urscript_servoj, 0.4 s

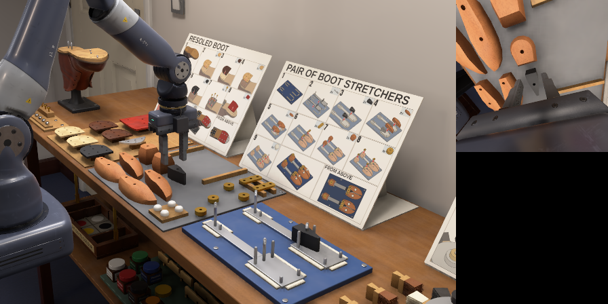R joints -3 35 96 0 49 -84, 478 21 54, 0 0 -100, 100 -6 0, 41. Torso joints 456. Base. Camera -248 -1079 577, 59 72 -36, 78 -63 2
servoj([-0.0477, 0.6123, 1.6748, 0.0023, 0.8558, -1.4694])
rq_move(160)
set_torso([0.456])
set_base([0.000, 0.000, 0.0000])

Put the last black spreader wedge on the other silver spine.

servoj([-0.0466, 0.6601, 1.6879, 0.0023, 0.7956, -1.4707])
